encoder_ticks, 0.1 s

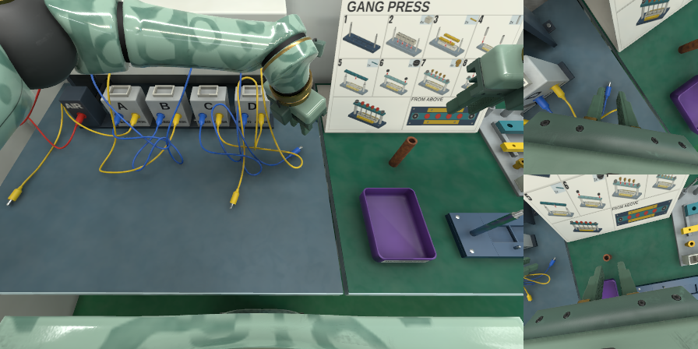R joints 129 75 -115 125 -124 89 -156, 466 -340 212, 35 0 -94, 0 -100 0, 26. L joints 101 5 -104 84 -117 70 -164, 522 -83 104, 22 -25 -94, -74 -67 0, 23. Torso joints 288. Base. Head 0 59. Camera 154 0 508, 51 0 -86, 0 -100 0
3513,2897,740,3466,638,3063,276,26,3196,2100,862,3002,713,2843,178,23,288,0,0,2048,2049,2719

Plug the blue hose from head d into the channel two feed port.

3513,2897,740,3466,638,3063,276,26,3173,2100,853,2995,702,2821,181,23,288,0,0,2048,2049,2719
